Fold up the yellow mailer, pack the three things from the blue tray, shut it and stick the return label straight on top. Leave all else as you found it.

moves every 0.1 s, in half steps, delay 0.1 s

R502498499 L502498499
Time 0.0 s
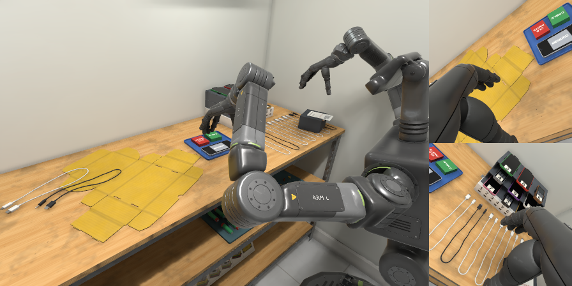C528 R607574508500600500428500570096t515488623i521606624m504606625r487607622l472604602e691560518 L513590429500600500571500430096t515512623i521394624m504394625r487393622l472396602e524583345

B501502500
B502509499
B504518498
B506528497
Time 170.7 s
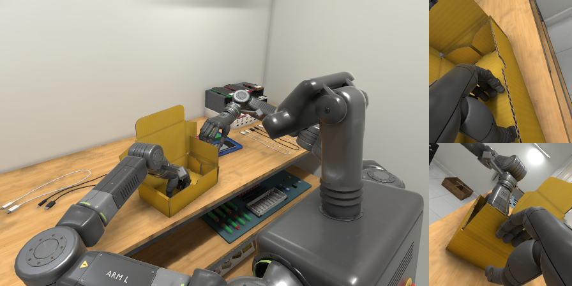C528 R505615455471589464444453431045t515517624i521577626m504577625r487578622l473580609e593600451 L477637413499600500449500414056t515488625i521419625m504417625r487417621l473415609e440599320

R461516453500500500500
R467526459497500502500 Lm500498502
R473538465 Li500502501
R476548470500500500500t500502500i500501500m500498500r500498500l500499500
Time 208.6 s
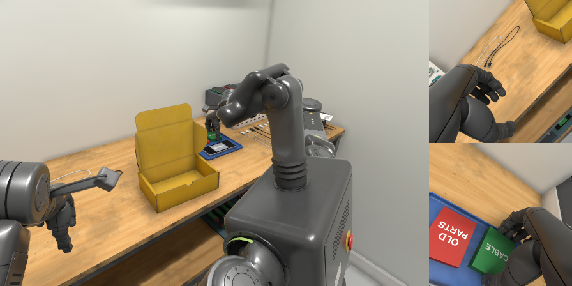C528 R504635523500600500449500586066t515505624i521586625m504586626r487586622l473583609e593589478 L440593332497600507541508409040t515481625i521426625m504425626r487425622l473423609e460592243

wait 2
R502492499
R502486499
R502480499
R501472497e497486499
R499454498
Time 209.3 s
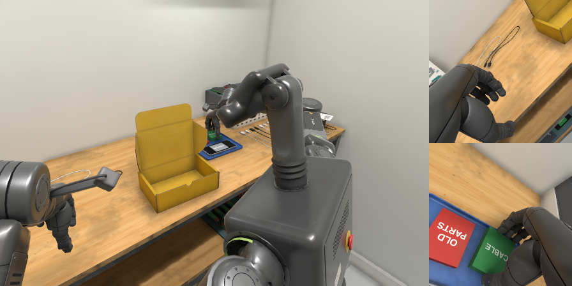C528 R504633523500600500449500586066t515505624i521586625m504586626r487586622l473582609e593588478 L440593332497600507541508409040t515481625i521426625m504425626r487425622l473423609e460592243

R501434495
R511422471
R520416442500498500500
R527416422
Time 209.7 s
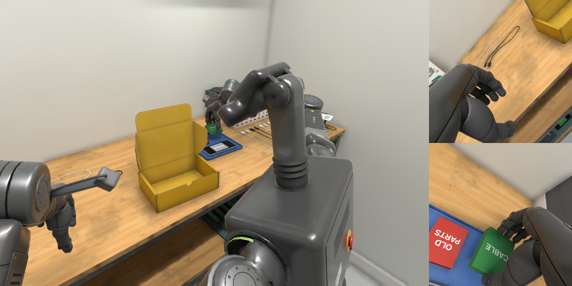C528 R504623521500600500449500586066t515505624i521586625m504586626r487586622l473582609e593585477 L440593332497600507541508409040t515481625i521426625m504425626r487425622l473423609e460591243

R525418416500498500500
R520424410
R514428409499498498500e509474492
R510434404499498498500
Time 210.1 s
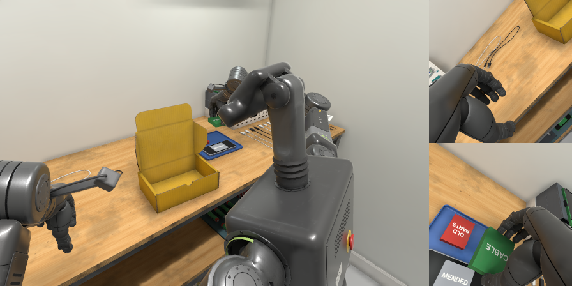C528 R509607506499600501448499586066t515505624i521586625m504586626r487586622l473582609e597583476 L440593332497600507541508409040t515481625i521426625m504425626r487425622l473423609e460591243

R507436399
R503440397
R497444395498498501500
R492450394498496501500t498509500r501499500
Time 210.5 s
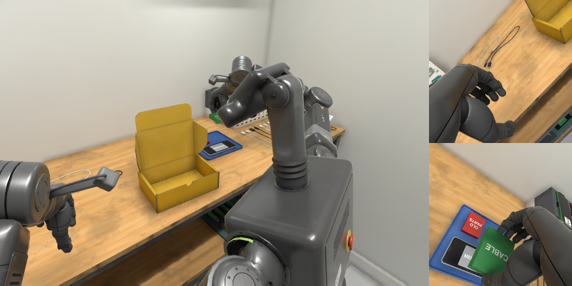C528 R510596488500600501448499585066t515505624i521586625m504586626r487586622l473582609e596577475 L440593332497600507541508409040t515481625i521426625m504425626r487425622l473423609e460592243

R487456390e463450491
R484460389e456442488
R480468389499498498500e450440485
R474474388t501509500m500497499
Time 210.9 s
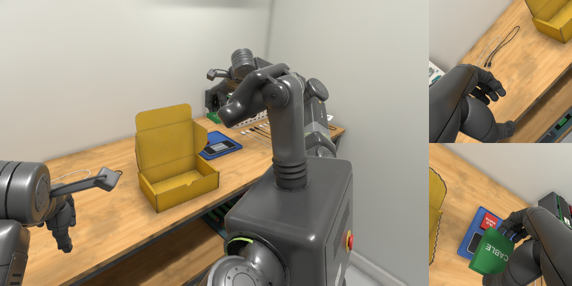C528 R508588470499600500446499584066t514505624i521586625m504586626r488586622l473582609e590569474 L440593332497600507541508409040t515481625i521426625m504425626r487425622l473423609e460592243

R469484391499498498500
R464494394500498500500
R458504395e424446472
R451518399498498501500e418450466
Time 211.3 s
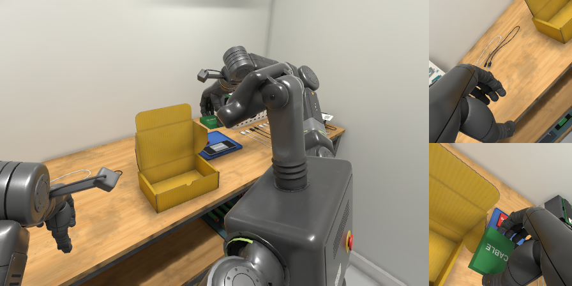C528 R502584446500600500445500584066t514505624i521586625m504586625r488586622l473582609e577558470 L440593332497600507541508409040t515481625i521426625m504425626r487425622l473423609e460592243

R446528406498498501500e415458464
R443546417498496501500e411474466
R439558431
R438572448
